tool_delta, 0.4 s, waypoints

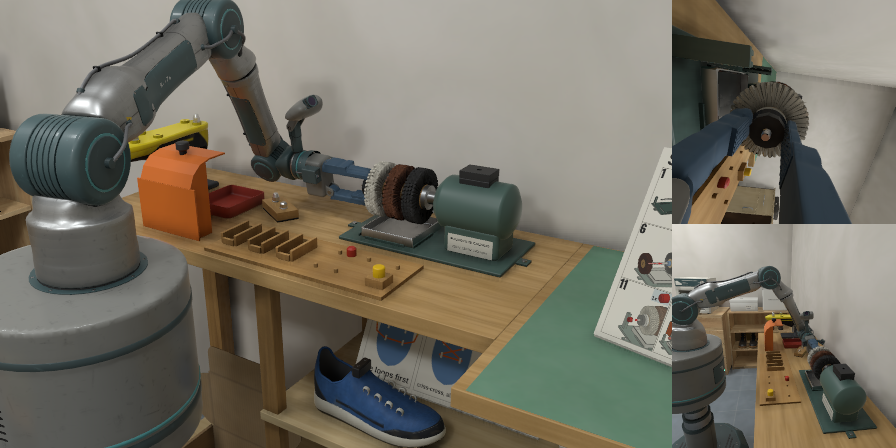R 52 462 1428, 82 0 -57, -9 -99 -13, 40. Base. Camera 569, -1 37 93, 100 3 0

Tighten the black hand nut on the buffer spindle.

R497501501500500511495 B500500500
